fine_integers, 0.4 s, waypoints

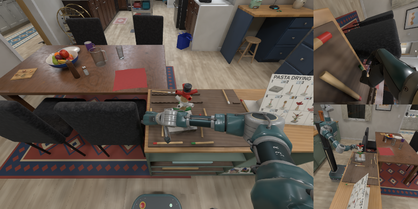R 531 36 31, 57 1 -82, -3 100 0, 11, tips 18 28 106, 18 66 108, 6 43 74, -10 40 66, -21 39 59. Base. Head 0 50. Camera 130 -3 668, 64 0 -77, 0 -100 0
53119,3637,3109,-328,25353,69,1135,1756,2825,10647,1773,6574,10772,644,4346,7412,-983,4023,6584,-2130,3921,5925,0,0,0,-5,8727

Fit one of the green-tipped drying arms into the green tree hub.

53213,3518,1222,-195,25388,145,1154,1754,2833,10646,1769,6598,10776,643,4323,7271,-988,4042,6577,-2194,4010,5834,1,-2,4,-33,8722
